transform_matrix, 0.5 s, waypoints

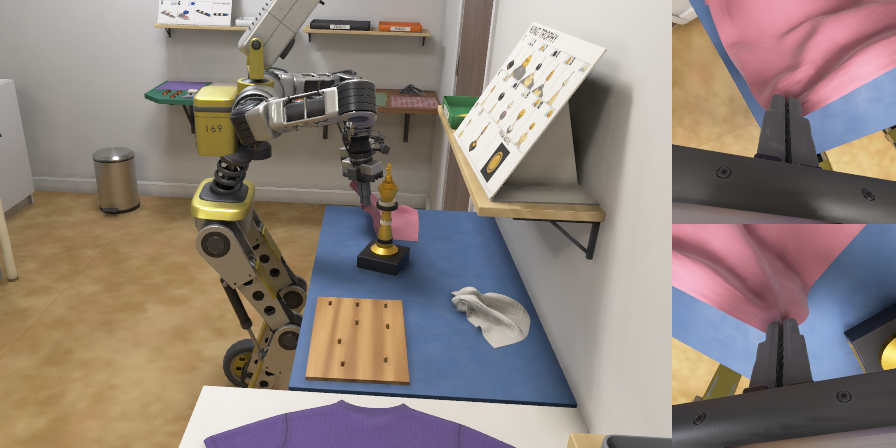R 352 -103 109, 14 0 -99, 71 -70 9, 2. L 356 54 111, 20 -6 -98, -69 -72 -10, 1. Base. Camera 204 -1715 751, 4 91 -41, 100 -3 2
right matrix: 0.689 0.712 0.136 0.352 0.718 -0.696 0.004 -0.103 0.098 0.094 -0.991 0.109; gripper: 0.002
left matrix: 0.697 -0.688 0.202 0.356 -0.692 -0.719 -0.064 0.054 0.189 -0.095 -0.977 0.111; gripper: 0.001
base: 0.000 0.000 0.000

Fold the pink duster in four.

right matrix: 0.690 0.713 0.129 0.302 0.718 -0.696 0.005 -0.105 0.093 0.089 -0.992 0.058; gripper: 0.000
left matrix: 0.712 -0.694 0.106 0.306 -0.692 -0.720 -0.061 0.054 0.119 -0.030 -0.992 0.060; gripper: 0.000
base: 0.000 0.000 0.001
